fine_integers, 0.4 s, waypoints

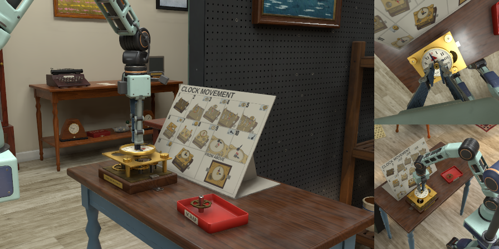R 485 186 136, 1 1 -100, -19 -98 -1, 16. Base. Camera -32 -847 395, 55 81 -19, 83 -56 1
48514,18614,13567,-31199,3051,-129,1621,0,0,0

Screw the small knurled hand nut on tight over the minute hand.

48517,18598,13576,-26710,16432,-116,1237,-8,-5,0
